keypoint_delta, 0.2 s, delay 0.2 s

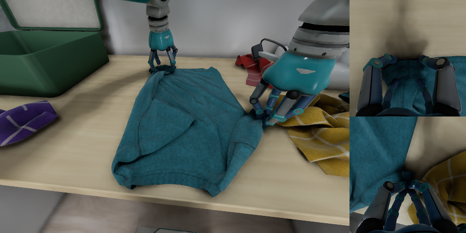R 198 179 198, 0 100 0, 90 0 -43, 5, tips 0 -10 122, 9 0 123, 0 9 124, -9 0 123. L -40 179 495, 6 97 23, 76 -19 62, 64, tips 0 39 123, 38 0 123, 0 -39 123, -38 0 123. Base. Head 5 42. Camera 1001, 0 67 74, 100 0 0

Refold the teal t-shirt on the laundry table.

R497468494504500498495500502t500526481i462500465m500461463r537500465 L500500500496501497503500503t500500500i500500500m500500500r500500500 B500500500 E500499
